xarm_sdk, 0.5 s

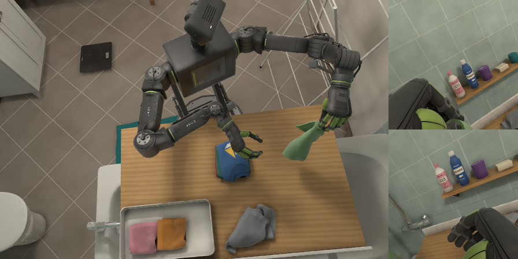R 513 22 1113, 52 74 -42, 84 -54 8, 36, tips 15 21 124, 21 72 125, 4 72 125, -12 73 121, -27 75 109. L 583 202 1273, 28 -41 -87, -78 42 -46, 0, tips 14 -41 125, 22 -52 126, 4 -50 126, -13 -47 122, -28 -49 109. Base. Camera 805 -252 2248, -38 6 -92, 41 90 -11
right.set_servo_cartesian([513.5, 21.7, 1113.4, 168.6, -64.5, 67.7])
right.set_gripper_position(319)
right.move_thumb(15.0, 21.2, 124.2)
right.move_index(21.0, 72.1, 125.3)
right.move_middle(4.2, 72.4, 125.1)
right.move_ring(-12.4, 72.6, 121.4)
right.move_little(-27.4, 74.7, 109.0)
left.set_servo_cartesian([583.4, 202.2, 1272.9, -152.3, -11.9, -124.4])
left.set_gripper_position(0)
left.move_thumb(14.5, -40.9, 125.3)
left.move_index(22.0, -52.5, 126.3)
left.move_middle(3.9, -50.3, 125.6)
left.move_ring(-12.5, -47.4, 122.0)
left.move_little(-27.8, -49.0, 109.4)
base.move(0.0, 0.0, 0.0)

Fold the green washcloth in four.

right.set_servo_cartesian([521.7, 44.0, 1078.4, 179.1, -72.7, 55.3])
right.set_gripper_position(318)
right.move_thumb(14.9, 20.7, 124.4)
right.move_index(21.0, 72.2, 125.6)
right.move_middle(4.3, 73.1, 125.1)
right.move_ring(-12.3, 72.7, 121.4)
right.move_little(-27.3, 74.6, 108.9)
left.set_servo_cartesian([579.6, 203.5, 1274.3, -151.5, -5.3, -124.5])
left.move_thumb(20.4, -82.6, 102.1)
left.move_index(18.2, -26.4, 114.1)
left.move_middle(4.7, -38.4, 119.3)
left.move_ring(-12.5, -47.3, 122.0)
left.move_little(-27.7, -48.9, 109.4)
